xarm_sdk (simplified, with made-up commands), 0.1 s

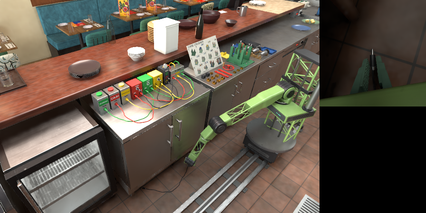R 891 -67 5, -24 -48 -84, -81 57 -9, 19. Base. Camera 1605 1233 1913, -22 -76 -61, -96 29 -1
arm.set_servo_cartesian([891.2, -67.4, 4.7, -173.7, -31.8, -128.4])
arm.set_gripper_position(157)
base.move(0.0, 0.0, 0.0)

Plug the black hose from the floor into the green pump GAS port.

arm.set_servo_cartesian([892.4, -67.9, 2.5, -173.2, -31.6, -128.7])
arm.set_gripper_position(7)
